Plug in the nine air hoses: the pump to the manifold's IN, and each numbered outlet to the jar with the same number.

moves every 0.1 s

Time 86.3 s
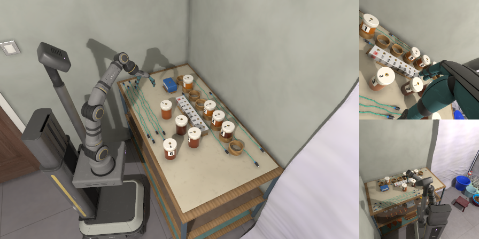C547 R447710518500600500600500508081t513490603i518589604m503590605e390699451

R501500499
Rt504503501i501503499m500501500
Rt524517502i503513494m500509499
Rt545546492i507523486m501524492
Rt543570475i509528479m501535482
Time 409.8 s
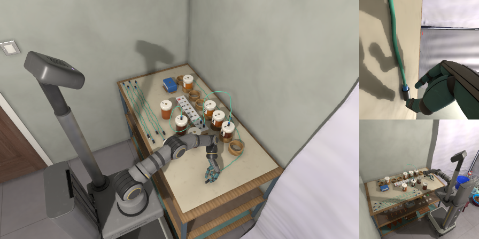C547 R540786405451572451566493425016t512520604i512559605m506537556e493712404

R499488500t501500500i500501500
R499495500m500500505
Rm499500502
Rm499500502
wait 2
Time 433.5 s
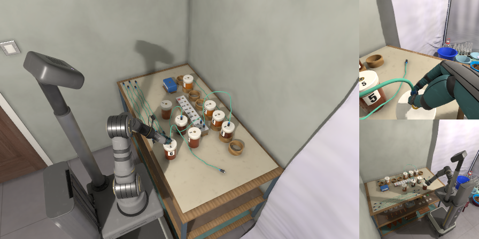C547 R485754448555570546559507419003t510527605i513548606m505538553e440664394

R501505499
R501504499
R501504499
hold
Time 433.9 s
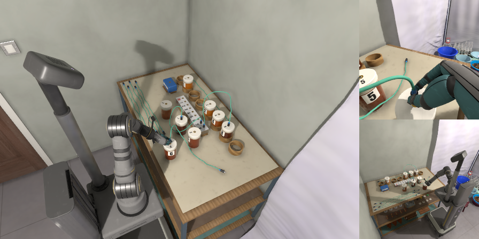C547 R485756448555570546559507419003t512527605i513548606m505538553e440665395

R501502500t503517494
Rt502520493i503483493
Rt503522492i504480492
Rt502524490i504478490
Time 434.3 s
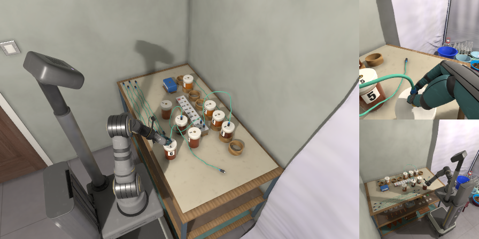C547 R485756448555570546559507419003t512528605i513548606m505538553e440665395

R501501499t503526489i505475488
Rt503529487i505473486
Ri505473486
hold
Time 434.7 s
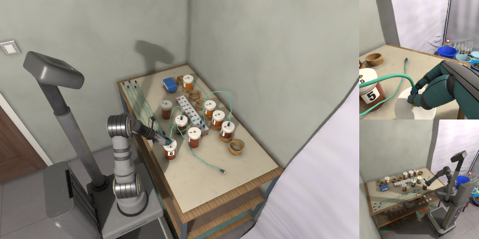C547 R485756448555570546559507419002t512528605i514548606m505538553e440665395

Rt504531485i506470483
R501501500499500500500t504534483i506467481
R501502500498500499500t505534482i507467480
R500503500
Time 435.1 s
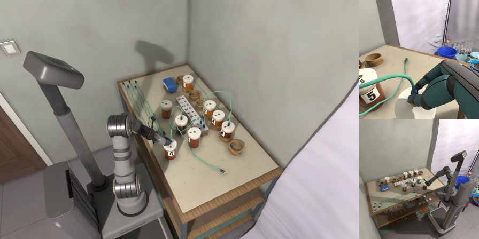C547 R485756448555570545559506419002t512528605i514547606m505538553e440665396

R500503500
R501505500499500499500
R501507500
R501508500
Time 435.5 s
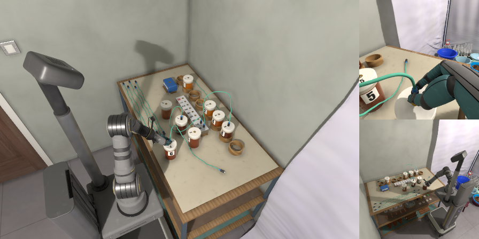C547 R485757448557569544558504419001t513529605i514547606m505538553e440666397

R501507500
hold
Rt505525486i505479485
hold
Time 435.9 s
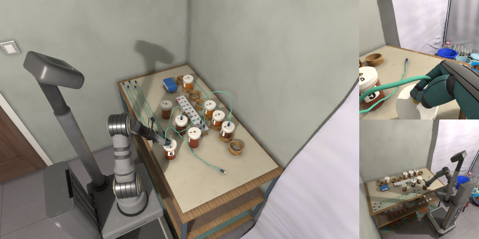C547 R485758449557569544559504419000t511537602i515536602m505538552e440667398

hold
R501503498
hold
hold
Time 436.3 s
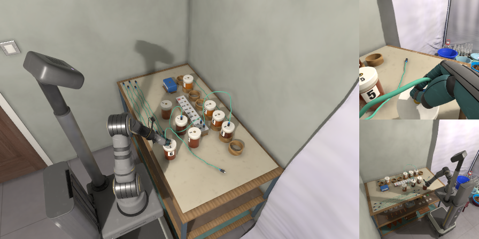C547 R485758449557569545559504419000t509537602i516536602m505539551e440667398

hold
hold
hold
hold
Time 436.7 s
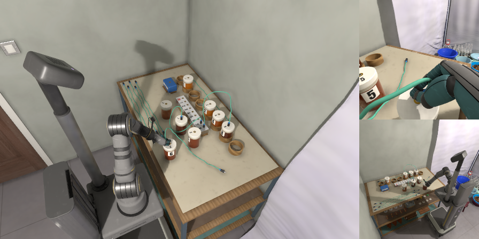C547 R485758449557569545559504419000t509537602i516536602m505539551e440667398

R501501498t507522488i504483488m500500502
R501498498500500500500t505510496i501495497m500498505
R500498498t503495501i498510502m500498508
R500498498t503490502i497516503
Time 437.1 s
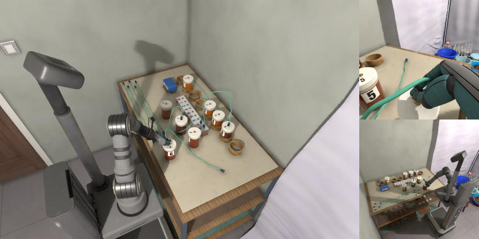C547 R485757449557569545558504419000t509536602i515537602m505537554e440666397

Rt504491502m500500506
Ri498511502m500500504
Rt501497501i499504501
Rm500500502
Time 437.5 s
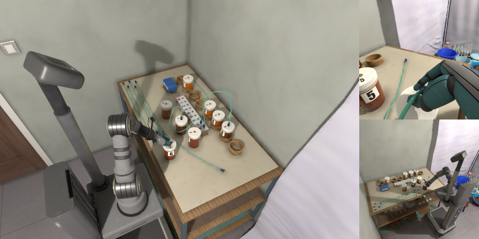C547 R484757449557569544559504419005t512527604i513552605m505537561e440666397

hold
Ri500499500m500500501
hold
hold
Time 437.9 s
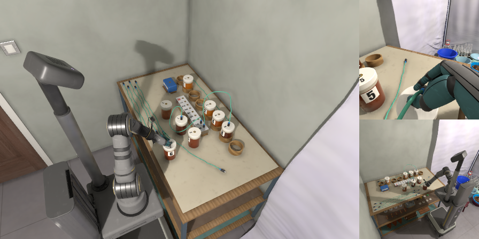C547 R484757449557569544559504419006t512526605i513552606m505537562e440666397

Rt500501500
hold
hold
R501499500497500497500
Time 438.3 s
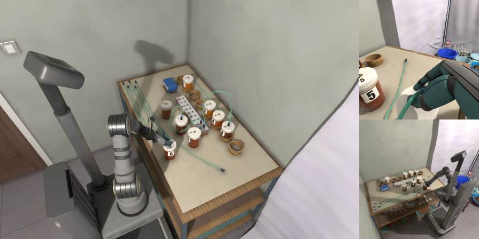C547 R484757449557569545559504419005t512527605i513552605m505537562e440666397

R501498500494499494500
R501497500490499490500
R501496500487498488500
R501496500485498486500
